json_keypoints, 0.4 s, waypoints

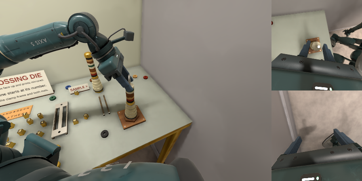R -32 -372 319, -19 -5 -98, -81 58 13, 110. L 389 166 1028, 19 -47 -87, -93 -37 0, 42. Base. Head 21 42. Camera 107 30 1276, 69 27 -67, 36 -93 0
{"right": {"points": [-8.9, -366.7, 437.1, 20.5, -409.7, 311.0, -84.2, -334.6, 328.0]}, "left": {"points": [366.6, 221.6, 1132.3, 360.0, 154.2, 1028.5, 418.0, 177.3, 1028.5]}, "base": [0.0, 0.0, 0.000], "head": [0.373, 0.733]}

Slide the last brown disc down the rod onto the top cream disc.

{"right": {"points": [-8.9, -366.9, 437.0, 20.6, -409.9, 310.9, -84.1, -334.8, 327.8]}, "left": {"points": [344.5, 274.6, 1149.8, 341.4, 207.0, 1046.0, 398.1, 233.0, 1046.1]}, "base": [-0.1, 0.0, 0.000], "head": [0.372, 0.731]}
